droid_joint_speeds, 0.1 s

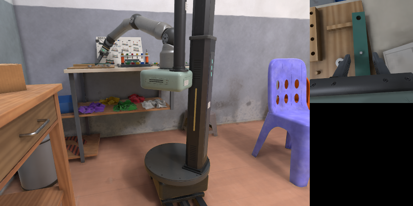R joints 22 63 12 47 22 54 112, 812 -131 846, 43 35 -83, 63 -78 0, 50. Torso joints 421. Base. Camera -402 906 876, 51 -82 -26, -85 -52 -1

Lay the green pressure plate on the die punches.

[-0.03, 0.05, -0.11, 0.01, 0.14, -0.03, -0.10, 0.54, 0.002, 0.000, 0.000, 0.00]
